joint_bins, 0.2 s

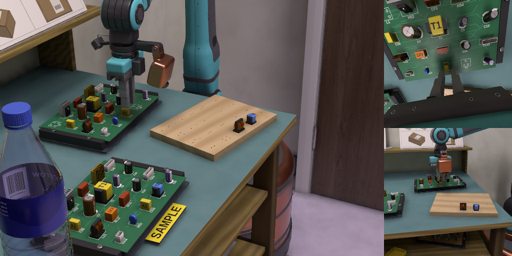R joints -16 -4 109 0 74 -89, 588 148 912, 1 0 -100, -97 -25 -1, 17. Camera 1655 1109 1582, -72 -52 -46, -58 82 -2

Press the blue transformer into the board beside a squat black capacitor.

117 126 128 128 130 114 57
